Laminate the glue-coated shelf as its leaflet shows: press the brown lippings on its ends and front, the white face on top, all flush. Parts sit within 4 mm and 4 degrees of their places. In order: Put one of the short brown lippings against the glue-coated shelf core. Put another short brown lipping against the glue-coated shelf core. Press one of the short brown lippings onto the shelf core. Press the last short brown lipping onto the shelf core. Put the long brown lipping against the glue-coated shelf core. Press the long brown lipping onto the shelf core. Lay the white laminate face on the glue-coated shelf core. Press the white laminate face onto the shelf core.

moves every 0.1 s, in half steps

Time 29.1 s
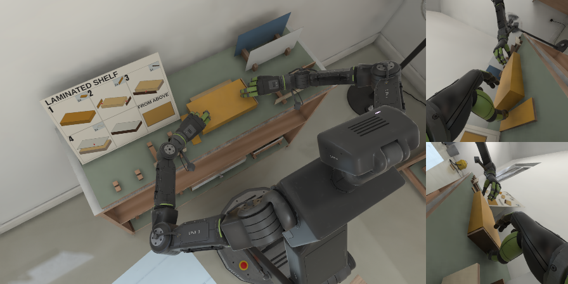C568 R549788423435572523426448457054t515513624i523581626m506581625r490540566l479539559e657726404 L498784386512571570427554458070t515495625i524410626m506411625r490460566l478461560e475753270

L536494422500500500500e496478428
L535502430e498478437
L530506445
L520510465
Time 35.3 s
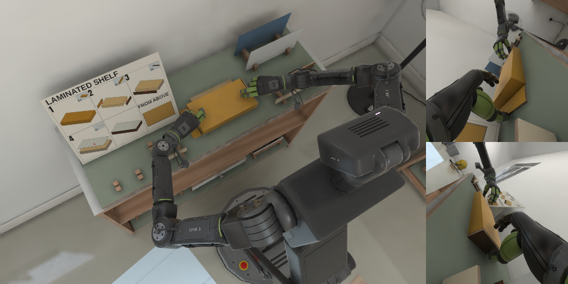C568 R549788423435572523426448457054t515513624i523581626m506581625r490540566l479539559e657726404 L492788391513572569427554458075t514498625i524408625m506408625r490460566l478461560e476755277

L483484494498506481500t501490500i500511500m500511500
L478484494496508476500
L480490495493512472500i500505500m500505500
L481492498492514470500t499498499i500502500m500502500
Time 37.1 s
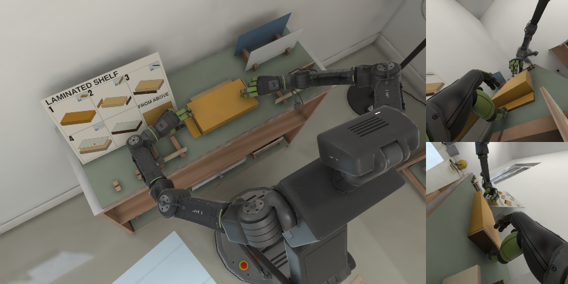C568 R549788423435572523426448457054t515513624i523581626m506581625r490540566l479539559e658726404 L484787390562560551454580462054t515488624i524419625m506419625r490460566l479461560e479755300

L508504502
L508500502
L508498502
L507496503
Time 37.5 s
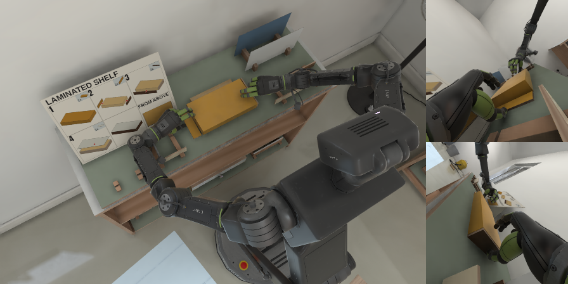C568 R549788423435572523426448457054t515513624i523581626m506581625r490540566l479539559e658726404 L486787391562560551453580462054t515488624i524419625m506419625r490460566l479461560e480755300

L507498503
L508498502
hold
hold
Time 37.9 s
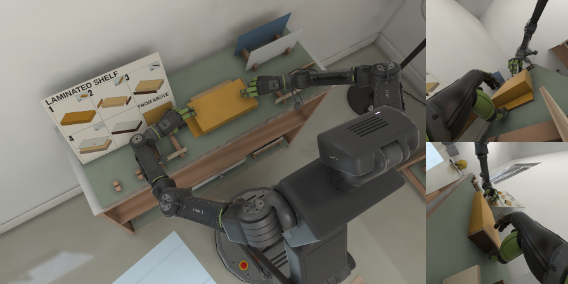C568 R549788423435572523426448457054t515513624i523581626m506581625r490540566l479539559e658726404 L487787391562560551453580462054t515488624i524419625m506419625r490460566l479461560e480755300

L501498498
hold
Lt500500501
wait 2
L504498500
L506496501
L506496501t501500500
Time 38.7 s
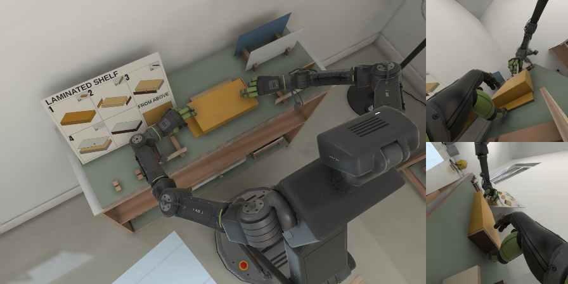C568 R549788423435572523426448457054t515513624i523581626m506581625r490540566l479539559e658726404 L487787392562560551453580462054t515488625i524419625m506419625r490460566l479461560e480756300

L506494501
L504492500t501499499
L504490500t501498499
L504486500
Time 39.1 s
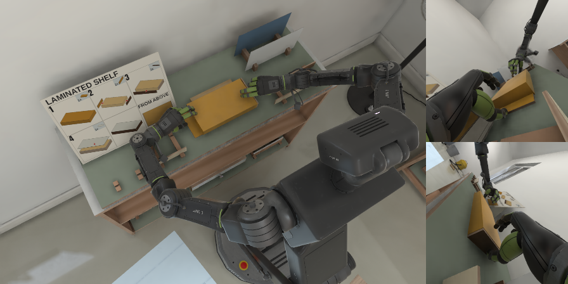C568 R549788423435572523426448457054t515513624i523581626m506581625r490540566l479539559e658726404 L488786392562560550453580462056t515490624i524419625m506419625r490460566l479461560e480756299

L506484501t501497500e493494497
L507484503t501496500
L509484504t501495500
L511486505t501494500
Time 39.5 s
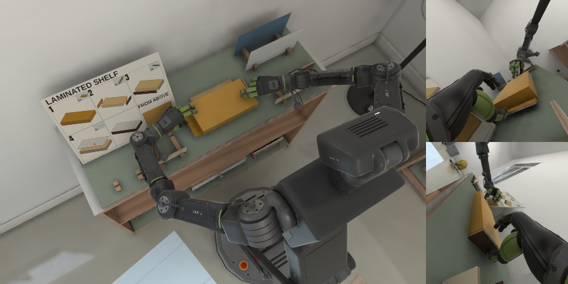C568 R549788423435572523426448457054t515513624i523581626m506581625r490540566l479539559e658726404 L488784392562561550453580462057t515491624i524419625m506419625r490460566l479461560e478754298

L514488504
L515490505t501493500
L515494507
hold
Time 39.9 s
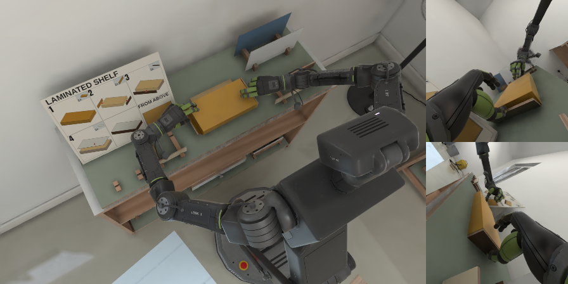C568 R549788423435572523426448457054t515513624i523581626m506581625r490540566l479539559e657726404 L490781393562561550453580462049t516483624i524419625m506419625r490460566l479461560e478754297

Lt500501501
L504502500t500504501
Lt499506501
Lt499508501
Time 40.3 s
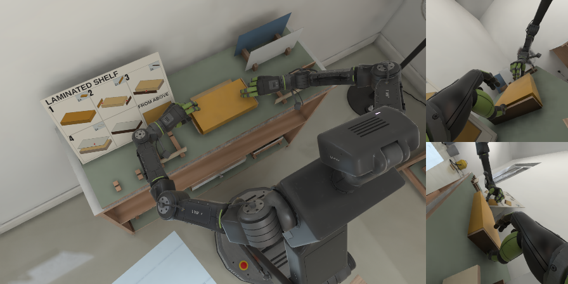C568 R549788423435572523426448457054t515513624i523581626m506581625r490540566l479539559e658726404 L490781394562560551453580462047t516481624i524419625m506419625r490460566l479461560e478755298

Lt499509501
Lt499510500
Lt499511500
Lt498511500
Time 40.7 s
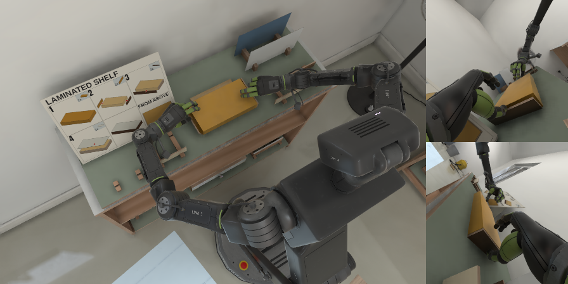C568 R549788423435572523426448457054t515513624i523581626m506581625r490540566l479539559e657726404 L490780394562560551453580462049t516483624i524419625m506419625r490460566l479461560e478755298

Lt498511500
Lt498511500
hold
Lt498510500
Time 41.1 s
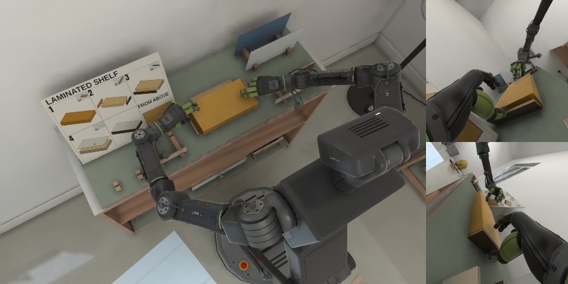C568 R549788423435572523426448457054t515513624i523581626m506581625r490540566l479539559e657726405 L490780393562560551453580462053t515487624i524419625m506419625r490460566l479461560e478754298

hold
hold
hold
Lt499503500
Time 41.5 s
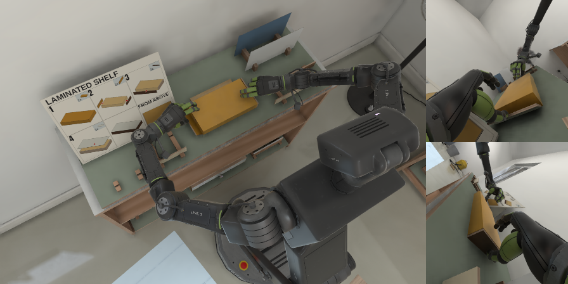C568 R549788423435572523426448457054t515513624i523581626m506581625r490540566l479539559e657726405 L490780393561561550453579461062t514496624i524419625m506419625r490460566l479461560e478754297

Lt500498501
Lt501494501
Lt501491501
Lt501488501
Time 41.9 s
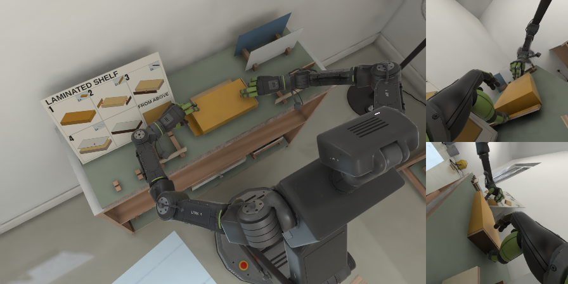C568 R549788423435572523426448457054t515513624i523581626m506581625r490540566l479539559e657726404 L490781393561561550453579461065t514499624i524419625m506419625r490460566l479461560e478754297

Lt502486500
Lt502485500
Lt502485500
Lt502488500
